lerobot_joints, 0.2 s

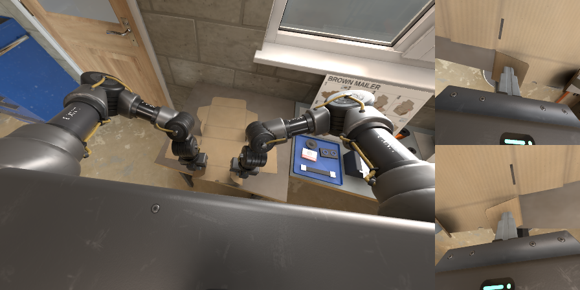R joints 71 11 -115 112 -62 -29 8, 337 -62 40, 1 12 -99, -2 -99 -12, 0. L joints 70 23 -114 117 -61 -30 -3, 341 126 40, -1 -13 -99, -2 -99 13, 0. Torso joints 818. Base. Camera 114 8 725, 46 6 -89, 13 -99 0
{"right_j1.pos": 71.1, "right_j2.pos": 10.8, "right_j3.pos": -115.0, "right_j4.pos": 112.2, "right_j5.pos": -62.3, "right_j6.pos": -29.3, "right_j7.pos": 8.3, "right_grip.pos": 0, "left_j1.pos": 70.3, "left_j2.pos": 22.5, "left_j3.pos": -113.9, "left_j4.pos": 116.5, "left_j5.pos": -60.5, "left_j6.pos": -29.7, "left_j7.pos": -3.3, "left_grip.pos": 0, "t1.pos": 818.4, "forward.pos": 0.0, "left.pos": 0.0, "turn_left.pos": 0.0}

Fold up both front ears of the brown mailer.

{"right_j1.pos": 67.9, "right_j2.pos": 13.7, "right_j3.pos": -115.1, "right_j4.pos": 110.0, "right_j5.pos": -54.9, "right_j6.pos": -31.0, "right_j7.pos": -0.2, "right_grip.pos": 0, "left_j1.pos": 66.5, "left_j2.pos": 25.4, "left_j3.pos": -113.1, "left_j4.pos": 114.0, "left_j5.pos": -53.4, "left_j6.pos": -30.7, "left_j7.pos": -12.3, "left_grip.pos": 0, "t1.pos": 818.6, "forward.pos": 0.0, "left.pos": 0.0, "turn_left.pos": 0.0}
